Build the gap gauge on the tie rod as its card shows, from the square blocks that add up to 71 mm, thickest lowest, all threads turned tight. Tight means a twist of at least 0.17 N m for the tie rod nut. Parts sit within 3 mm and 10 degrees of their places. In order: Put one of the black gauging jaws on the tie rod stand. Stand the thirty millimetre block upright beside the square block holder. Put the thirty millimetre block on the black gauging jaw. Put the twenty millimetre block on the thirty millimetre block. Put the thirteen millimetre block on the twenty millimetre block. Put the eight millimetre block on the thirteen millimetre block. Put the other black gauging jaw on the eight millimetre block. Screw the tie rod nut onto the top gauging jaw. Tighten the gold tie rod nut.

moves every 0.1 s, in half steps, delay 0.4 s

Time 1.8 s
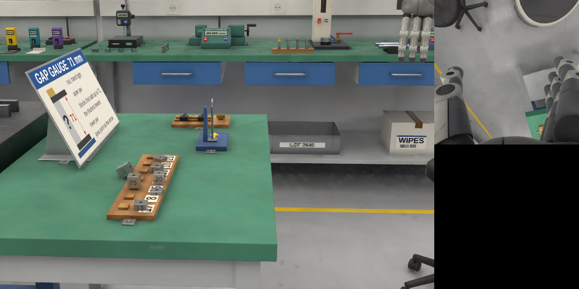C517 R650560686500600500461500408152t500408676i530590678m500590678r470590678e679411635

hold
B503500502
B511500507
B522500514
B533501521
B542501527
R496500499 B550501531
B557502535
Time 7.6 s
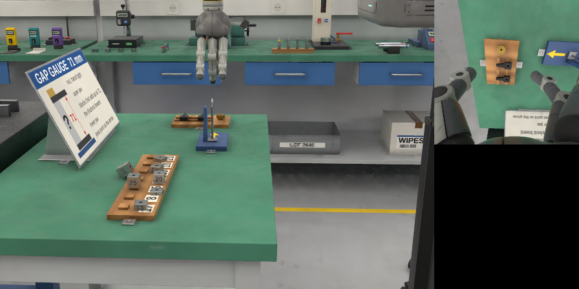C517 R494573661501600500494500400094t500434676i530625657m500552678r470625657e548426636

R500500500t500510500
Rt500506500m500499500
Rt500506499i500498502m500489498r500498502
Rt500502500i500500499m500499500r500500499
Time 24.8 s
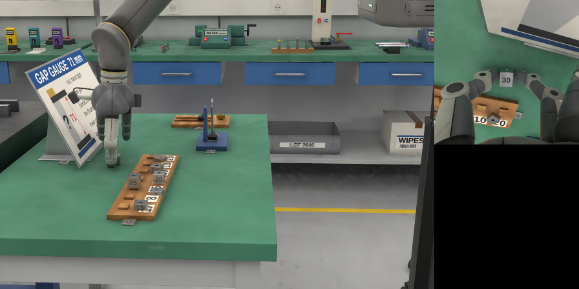C517 R436606573491600498487500599024t500475676i530621660m500523678r470624657e518474563

Rt500507497i500499501m500489495r500495505
R500498500t500510496i500495504m500485494r500493506
R500486500i500493506r500492506
R502474498500500502500t500510497i500492506m500485495r500492506
R517468493501502510500i500493505r500492506
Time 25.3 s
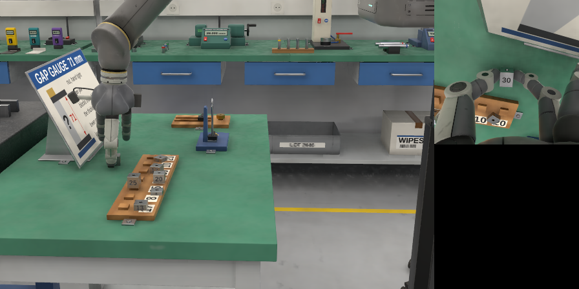C517 R436606573491600498487500599020t500477676i530620661m500520678r470622659e518474563

R535468487502502520500r500492505
R544470482504502526500i500499501r500492505
R544482484504502526500r500492505
R541496487502502524500r500492505
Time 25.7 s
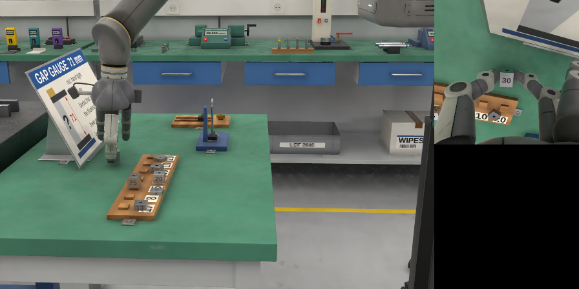C517 R438601572486599499488500599019t500478676i530608670m500520678r470611668e519467561

R541502487502502524500
R543502488504502524500
R543500486504502524500
R544498484504502526500e490492573
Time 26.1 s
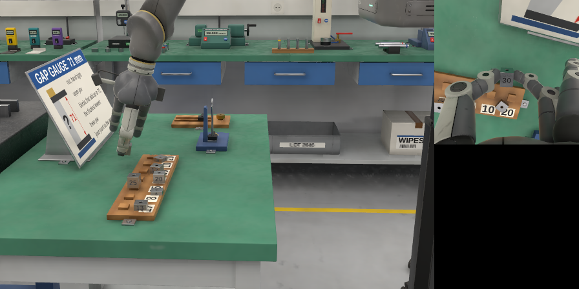C517 R446597569468595501490496599019t500478676i530608670m500520678r470603673e523450561

R542496481502502530500e492502546
R544498480501502530500e493514509
R546502478501502530500e494524477
R552502478503502534500e494536447
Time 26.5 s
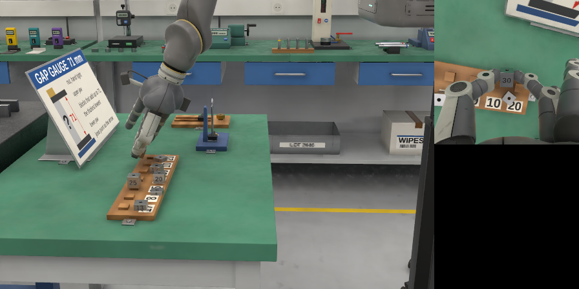C517 R456597566451587505493491599019t500478676i530608670m500520678r470599675e522445576

R558502477503502538500e499550418
R560502477503502540500e505564398
R562504477502502542500e514582381
R562504477504502543500e529598368
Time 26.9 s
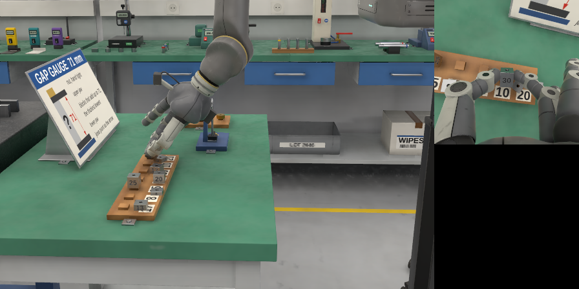C517 R468597560429570507497488599019t500478676i530608670m500520678r470599675e521449572

R560506477504502543500e543610369
R556518477505502541500e545618391
R546530482503502534500
R525534492502502522500
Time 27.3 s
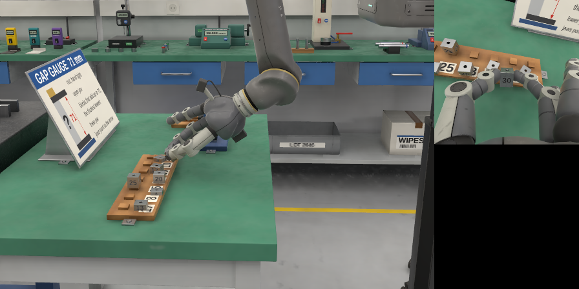C517 R481597555412546508502486599019t500478676i530608670m500520678r470599675e524465548

R508532499
R502524502
R504514500
R506506500
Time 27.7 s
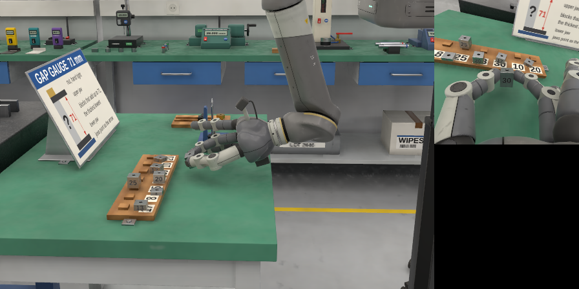C517 R489602551405528509506486599019t500478676i530608670m500520678r470599675e532487532

R506504500
hold
R502502500
hold
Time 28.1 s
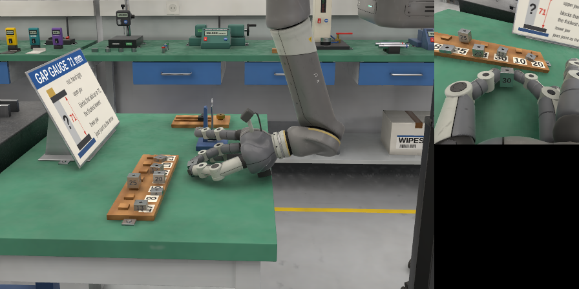C517 R490605552404527510506485599018t500478676i530608670m500520678r470599675e533491531

hold
Rt500508497m500486495
Rt500504499m500493498
Rt500499500m500500501
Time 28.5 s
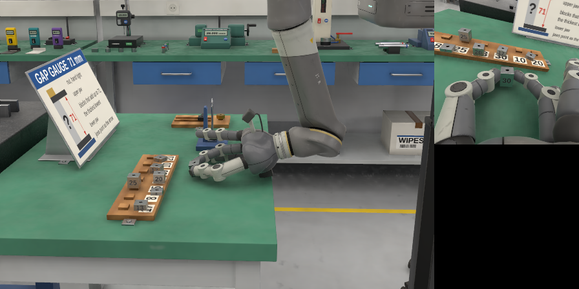C517 R490605552404527510506485599019t500478676i530608670m500520678r470599675e533492531

R500502500500500498500t500498500m500501500
R500500500500500496500t500497500m500502500
R498494502497500490500t500496500m500503499
R498490502496502480500t500495500i500505496m500505499r500506497
R496486502493502465500i500509494m500503500r500516490
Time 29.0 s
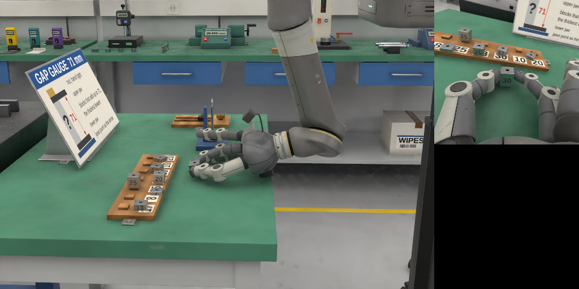C517 R490605551404527510506485599021t500477676i530608670m500522679r470599675e533492531

R494480500492502455500i500510493m500502500
R494478501490502451500i500511491r500511492
R496480502492502451500i500508493r500510492e480378591
R496480502492502453500i500505496r500510492e491390590
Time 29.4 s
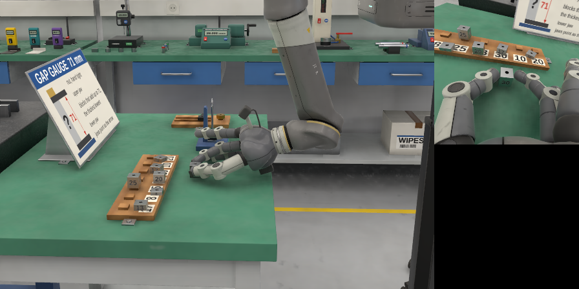C517 R490605552408538510505487599029t500473676i530610669m500526678r470603673e529480536

R494482500492502453500i500505496
R496484500494500455500i500504496
R496484500493502459500
R494486501493502463500i500503497
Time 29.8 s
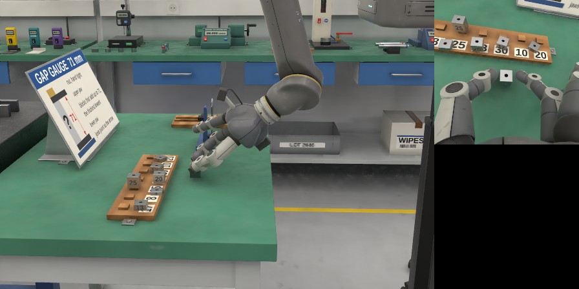C517 R489601552427568509504491600032t500471676i530620661m500527678r470619662e525454553

R494486501495502463500
R496486502495502463500
R496488498495502465500
R492490499495502467500
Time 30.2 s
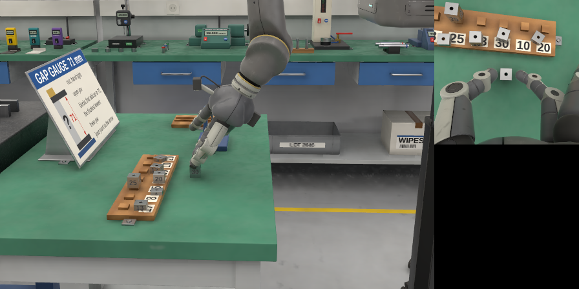C517 R489598552453588505503496600032t500471676i530621660m500527678r470624658e528439562

R490488495497504470500e535508415
R492486497497504470500e524518434
R496490502498502474500e509520461
R496494504500502480500
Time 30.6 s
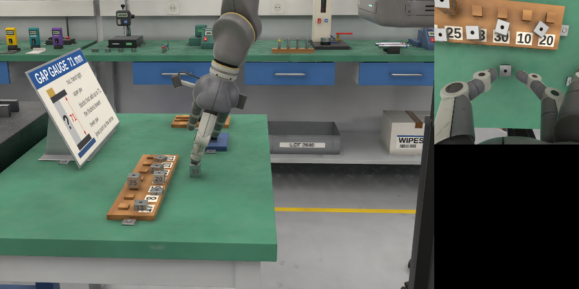C517 R489596552475597502504499600032t500471676i530622659m500527678r470624658e535434553

R496496504499500486500
hold
R500500500500500498500
hold
